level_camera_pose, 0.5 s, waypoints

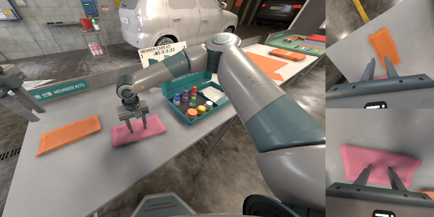R -129 484 335, 0 100 0, -93 0 -37, 60. L -478 308 277, 0 100 0, -22 0 98, 34. Base. Head -7 45. Camera 1351, 0 71 71, 100 0 0
R468621334500600500407500463060 L380577319500600500478500598034 B500500500 E500500

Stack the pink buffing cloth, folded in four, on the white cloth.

R468622334500600500407500463056
